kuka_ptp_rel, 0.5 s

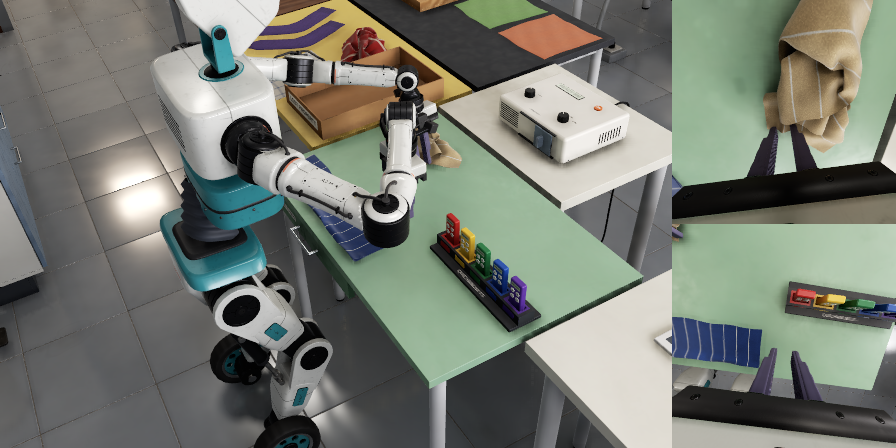R joints 76 67 -73 126 -92 97 -123, 360 -279 912, 0 0 -100, 0 -100 0, 26. L joints 68 3 -71 38 72 -74 124, 611 42 756, 4 -21 -98, 100 7 3, 23. Torso joints 339. Base. Camera -290 -1417 1999, 29 70 -65, 89 -45 -9

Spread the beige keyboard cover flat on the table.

L: PTP_REL {A1 0.18, A2 -0.98, A3 0.04, A4 -1.23, A5 -0.16, A6 0.19, A7 -0.16}
L: GRIP(14.9)
